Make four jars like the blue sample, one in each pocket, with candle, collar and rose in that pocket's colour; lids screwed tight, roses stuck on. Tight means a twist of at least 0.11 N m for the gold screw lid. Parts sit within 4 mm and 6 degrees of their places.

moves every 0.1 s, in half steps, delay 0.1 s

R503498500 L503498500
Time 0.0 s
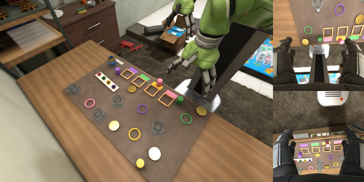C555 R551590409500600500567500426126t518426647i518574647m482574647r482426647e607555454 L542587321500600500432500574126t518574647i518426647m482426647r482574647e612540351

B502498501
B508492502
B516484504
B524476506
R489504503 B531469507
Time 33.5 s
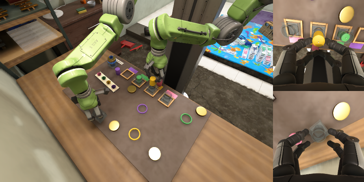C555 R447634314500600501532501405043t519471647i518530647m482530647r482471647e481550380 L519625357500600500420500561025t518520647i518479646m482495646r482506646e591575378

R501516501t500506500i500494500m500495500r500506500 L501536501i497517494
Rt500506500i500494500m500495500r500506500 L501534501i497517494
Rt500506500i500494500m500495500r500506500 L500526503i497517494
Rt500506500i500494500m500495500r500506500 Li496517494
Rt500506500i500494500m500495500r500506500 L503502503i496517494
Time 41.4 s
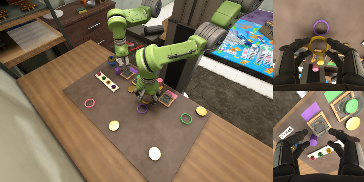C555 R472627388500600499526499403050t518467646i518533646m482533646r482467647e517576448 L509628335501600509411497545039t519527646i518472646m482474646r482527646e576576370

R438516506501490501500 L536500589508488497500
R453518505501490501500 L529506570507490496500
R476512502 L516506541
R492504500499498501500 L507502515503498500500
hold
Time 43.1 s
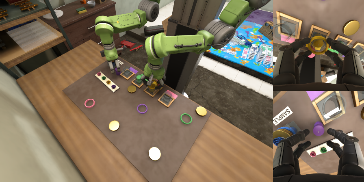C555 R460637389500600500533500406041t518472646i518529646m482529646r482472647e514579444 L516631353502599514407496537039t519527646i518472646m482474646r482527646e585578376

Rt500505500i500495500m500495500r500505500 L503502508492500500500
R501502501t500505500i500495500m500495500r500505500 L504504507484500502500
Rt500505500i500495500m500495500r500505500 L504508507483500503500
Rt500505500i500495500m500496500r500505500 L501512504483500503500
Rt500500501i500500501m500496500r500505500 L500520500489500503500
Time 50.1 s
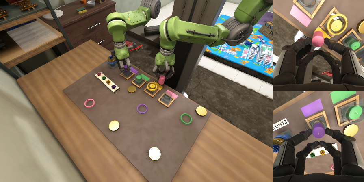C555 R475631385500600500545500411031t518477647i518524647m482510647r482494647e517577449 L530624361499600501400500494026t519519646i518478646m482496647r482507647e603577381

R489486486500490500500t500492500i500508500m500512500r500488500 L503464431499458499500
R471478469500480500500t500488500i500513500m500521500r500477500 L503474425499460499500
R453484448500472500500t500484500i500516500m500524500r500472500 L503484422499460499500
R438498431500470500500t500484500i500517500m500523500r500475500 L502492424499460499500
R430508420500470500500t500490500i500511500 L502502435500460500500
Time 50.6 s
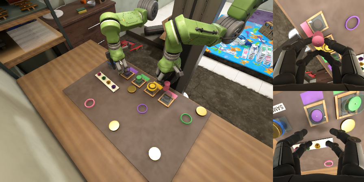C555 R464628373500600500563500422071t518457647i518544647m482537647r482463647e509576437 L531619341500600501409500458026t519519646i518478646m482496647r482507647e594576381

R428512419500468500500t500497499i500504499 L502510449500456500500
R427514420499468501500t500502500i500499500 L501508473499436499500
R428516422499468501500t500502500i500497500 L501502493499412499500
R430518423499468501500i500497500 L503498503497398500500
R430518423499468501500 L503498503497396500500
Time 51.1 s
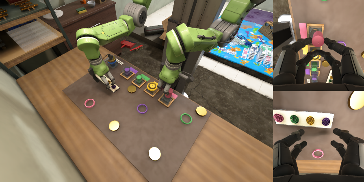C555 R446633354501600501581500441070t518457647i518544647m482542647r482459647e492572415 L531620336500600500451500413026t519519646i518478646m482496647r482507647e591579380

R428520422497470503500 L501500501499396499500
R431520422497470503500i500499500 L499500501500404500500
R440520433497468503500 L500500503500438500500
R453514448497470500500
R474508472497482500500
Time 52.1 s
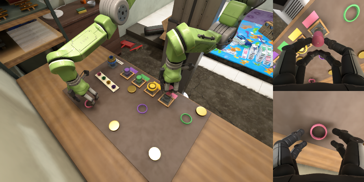C555 R428638334500600500595500468069t518458647i518542647m482542647r482459647e474557393 L531620336500600500514500401026t519519646i518478646m482496647r482507647e590581380

R500544500t500505500i500495500m500495500r500505500 L500524497
R503542503i500495500 L500532497
R501524501499500501500t500505500i500495500m500495500r500505500 L501534501
R503510503t500505500i500495500m500495500r500505500 L503534503
Rt500505500i500495500m500495500r500505500 L503532503
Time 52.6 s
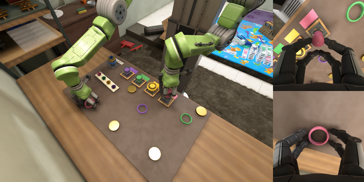C555 R428646333500600500595500468055t518465647i518536647m482536647r482465647e473555391 L531629336500600501514500401026t519519646i518478646m482496647r482507647e591583380

Rt500506500i500495500m500495500r500505500 L501520501
Rt500506500i500495500m500495500r500505500
Rt500506500i500495500m500494500r500505500
Rt500506500i500495500r500506500
Rt500506500i500495500m500494500
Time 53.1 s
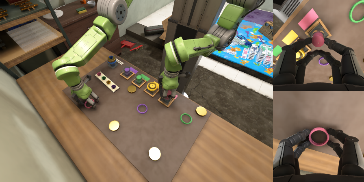C555 R429646334500600500595500468041t518473647i518529647m482531647r482471647e473555391 L531631336500600500514500401025t519519646i518478646m482496647r482507647e592584381

Rt500501500i500499500m500499500r500506500
Rt500504499i500495499m500495499r500504499
Rt500509497i500489497m500488497r500510497
Rt500513496i500482495m500481495r500516495 Lt500491497i500513496m500514493r500487494
Rt500513496i500481495m500481495r500517495 Lt500497499i500504499m500505498r500495498
R503496503500498500500i500482495 L500498500t500501500i500499500m500499500r500501500
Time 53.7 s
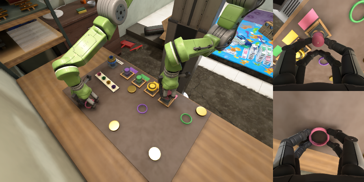C555 R429646334500600500595500468037t519475647i518528646m482529647r482474646e473555391 L531631336500600500514500401026t519519646i518478646m482496647r482507647e592584381

R511474503500490500500 Lt500501500i500499500m500499500r500501500
R525450503501480499500 Lt500502500i500498500m500498500r500502500
R557442505500474497500 Lt500502500i500498500m500498500r500502500
R586448506501470496500 L504496501500498500500t500505500i500494500m500493500r500507500
R608460507501466496500 L511482486500490500500t500510499i500489500m500483499r500517499
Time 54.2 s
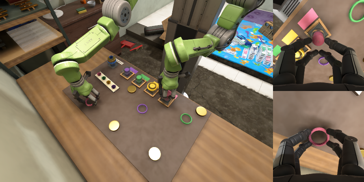C555 R439636334502600500599498486037t519475647i518527646m482529647r482474646e482562397 L531631336500600500514500401034t519524647i518474646m482492647r482511647e592584381

R613468504501466496500 L518468464500482500500t500513499i500486500m500475499r500522499
R616478504501466496500 L529468436499476499500t500509500i500491500
R615482503500466494500 L539476418499474499500t500503500i500497500m500488500r500510500
R616486504501466493500 L544484406500472500500t500498500i500501500
R616488504501466493500 L547486403500472500500i500503500
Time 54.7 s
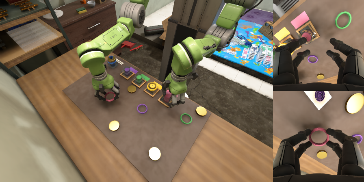C555 R466630335504600501599496513037t519475647i518527646m482529647r482474646e497568405 L537625321500600501532501405057t519535646i518462646m482468647r482532646e586583376

R617490506500466494500 L548488402499472499500i500504500
R617490506500466494500 L548490402499472499500
R617492506499468493500 L547490400499472499500
R615496506499468493500 L547490400497472500500
R615498506497466494500 L547492400496472499500i500501500
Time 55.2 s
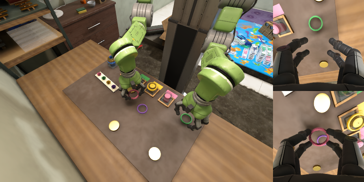C555 R499628336508600502589491545037t519475647i518527646m482529647r482474646e507570411 L551622292499600501557501418051t519533646i518466646m482467647r482533646e580580360

R615498506497466494500e531492508 L546496402499472499500e494496460
R615500506499468493500 L547496400499472499500e493484418
R612500506499468493500 L544496403499472499500e498478417
R598502506497468494500 L539498418499472499500
R576502505496470493500 L529502436499474499500
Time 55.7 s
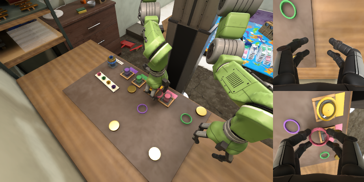C555 R529628337511599503571489569037t519475647i518527646m482529647r482474646e515570412 L563622267500600501576501435051t519533646i518467646m482467647r482533646e579576340

R542502505497480494500 L515500464497484500500
L504498490497494500500
hold
hold
hold
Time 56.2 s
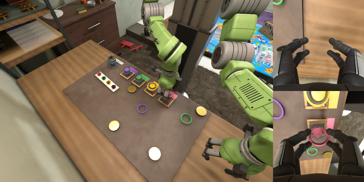C555 R534629337513599503564489576037t519475647i518527646m482529647r482474646e516570412 L565622262500600500581500441051t519533646i518467646m482467647r482533646e579574336

hold
hold
L499498504
hold
hold
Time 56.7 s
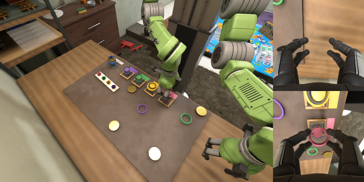C555 R534629337513599503565489576037t519475647i518527646m482529647r482474646e516570412 L565622262500600500580500441051t519533646i518467646m482467647r482533646e579574337

hold
hold
R500506500
R500512500
R504510501
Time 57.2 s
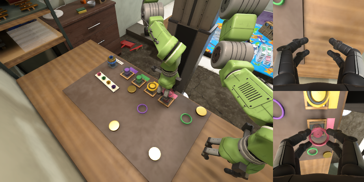C555 R534630337514599504565488576037t519475647i518527646m482529647r482474646e516570411 L565622262500600500580500441051t519533646i518467646m482467647r482533646e579574337

R509504506499500501500
R509504506497500509500
R507504504497500514500
R507508504496500518500
R504512504495500517500
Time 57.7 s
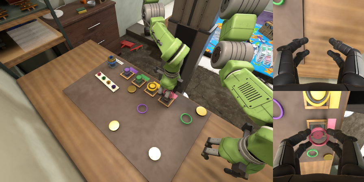C555 R535632337506600502565494576037t519475647i518527646m482529647r482474646e518571412 L565622262500600500580500441051t519533646i518467646m482467647r482533646e579574337

R501520504496500510500
R499524501
R499518501
R499506501500500500500
hold
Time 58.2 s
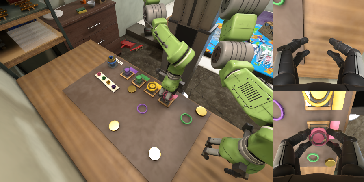C555 R535636337500600500565500576037t519475647i518527646m482529647r482474646e519572412 L565622262500600500580500441051t519533646i518467646m482467647r482533646e579574337

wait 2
Rt499513496i501483495m501482495r501516496
R499498504
Ri501483495m501482495r501516496
Ri501483495m501482495r501516495
R500498503i501483495m501482495r501516495
Ri501483495m501482495r501516495
Ri501483495m501482495r501516496
Rt500506498i501491498m501491498r501508498 L490500504500496500500t500506500i500494500m500494500r500506500
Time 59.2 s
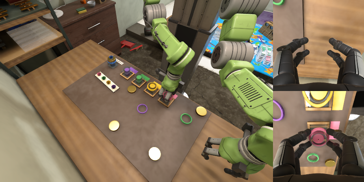C555 R535636337500600500565500576037t519475647i518527646m482529647r482474646e519572413 L565622262500600500581500441051t519533646i518467646m482467647r482533646e579574337

R500498503t501500500i500499500m500499500r500501500 L475506506500492500500t500507500i500493500m500493500r500507500
R500496503t500499500i500501500m500501500r500499500 L456512508500488500500
Rt500499500i500501500m500502500r500499500 L444516512500486500500
Rt499498500i500502500m500502500r500498500 L437518513500486500500
Rt500498500i500502500m500502500r500498500 L434518513497488500500
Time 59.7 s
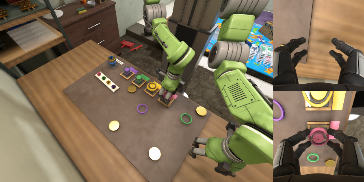C555 R535636337500600500565500576042t519472647i518530647m482532647r482471647e519572413 L553626264500600501586500449064t519540646i518460646m482461647r482539646e575575337

R497486503500494500500t500491500i500508500m500507500r500492500 L432518512499488501500
R492462500500486500500t500487500i500513500m500512500r500487500 L432518512500486500500
R473452490500478500500i500510500m500510500r500489500 L432518512500486500500
R446462481500474500500m500504500 L432518512499486501500
R422484474500472500500 L431518514499488501500
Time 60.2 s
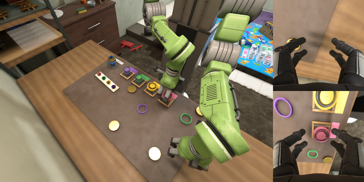C555 R527628334500600500552500586067t519459647i518541647m482542647r482459647e517569411 L534632266500600500592500461064t519540646i518460646m482460647r482539646e567574336

R413506468500470500500 L432518512499488501500
R413524468500470500500 L432518512499486501500
R415534470500470500500 L434518513500486500500
R422538474499470501500 L438516512500488500500
R438536478499470501500 L449514512499488501500
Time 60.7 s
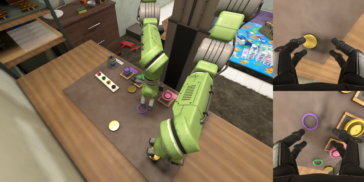C555 R505635326500600501526499596067t519459647i518542647m482542647r482458647e511567403 L516637269501600500596499472064t519540646i518460646m482460647r482539646e559570334

R460526486499478501500 L466508509500490503500
R483510497499488501500 L486502506
L497498503499498501500
hold
hold
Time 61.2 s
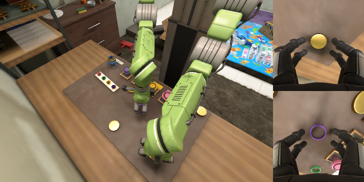C555 R502638324500600500518500598067t519459647i518542647m482542647r482458647e509567401 L513638270500600500597500476064t519540646i518460646m482460647r482539646e557570334

hold
R500524500t500503500i500497500m500498500r500503500 L500522503t500497500i500503500m500503500r500497500
R499546499t500505500i500495500m500495500r500505500 L500542503t500495500i500505500m500505500r500495500
R500544500i500495500 L501540504i500505500m500505500r500495500
R501526501t500505500i500495500m500495500r500505500 L501522501t500496500i500505500m500505500r500495500
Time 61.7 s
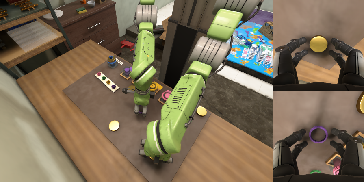C555 R501645324500600501518499598059t519463647i518538647m482538647r482462647e509568399 L513645270500600500597500476056t519536646i518464646m482464647r482536646e556569333

Rt500505500i500495500m500495500r500505500 L500508503500500500500t500496500i500505500m500505500r500495500
Rt500506500i500495500m500495500r500505500 Lt500496500i500505500m500505500r500495500
R500500506t500506500i500495500m500495500r500505500 Lt500496500i500505500m500505500r500495500
Rt500506500i500495500m500494500r500505500 Lt500496500i500505500m500505500r500495500
R499500501t500506500i500495500m500494500r500505500 Lt500496500i500505500m500505500r500495500
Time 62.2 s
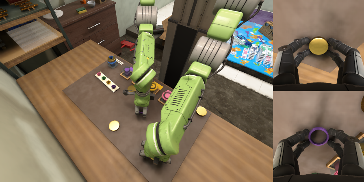C555 R502646324500600500518500598042t519472647i518530647m482531647r482468647e509569400 L513646270500600500597500476042t519529646i518472647m482472647r482528647e556569332

Rt500506500i500495500m500494500r500505500 Lt500496500i500505500m500505500r500495500
Rt500501500i500498500m500499500r500505500 Lt500496500i500505500m500505500r500495500
Rt500500499i500500499r500506499 Lt500499500i500504499m500504499r500496499
Rt500507498i500493498m500492498 Lt500495499i500510497m500510497r500490497
Rt500512497i500486497m500485497r500511497 Lt500490497i500516495m500516495r500484495
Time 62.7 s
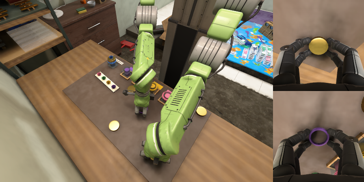C555 R502646324500600500518500598039t519474647i518529646m482531647r482472647e509568399 L513646270500600500597500476037t519527646i518474646m482475646r482526647e556569332

Rt500515496i500480495m500480494r500517495 Lt500489497i500516495m500516495r500483495
Rt499511497i500485496m500483496r500514496 Lr500483495
R499496504i500486496m500482495r500516495 L501494504500498500500
R495476514499492499500m500483496r500515496 L504472513500492500500
R489452528500482497500e495490528 L509450528503482500500e504510510
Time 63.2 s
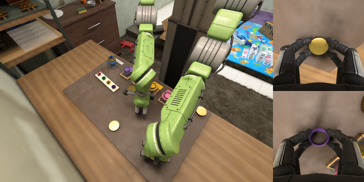C555 R501643325501600500515500599034t519476647i518526646m482530647r482472646e509569401 L514643271500600501598500480035t519526646i518475646m482476646r482525646e557570334

R479444555501474496500t499511497i500485496r500516496 L518440556504474499500e523532542
R471446581500470494500t499511496m500481495r500517495 L526446585504470499500e533544560
R463456598500468494500 L532458604504468499500e540546573
R462458602501468493500 L532462607506468497500
R460468604503468494500 L535474610506468497500
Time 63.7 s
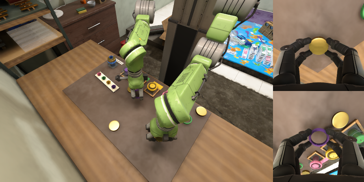C555 R493631348506600500487501599034t519477646i518526646m482530647r482473646e508568420 L521631294500600504600499507035t519526646i518475646m482476646r482525646e566580350

R460472604503468494500 L535480610507468496500
R459478605501468496500 L537484611507468496500
R460482607500466494500 L537488611507466496500
R460488607500466494500 L538492613507468496500
R462496605501468493500 L535496610507468496500
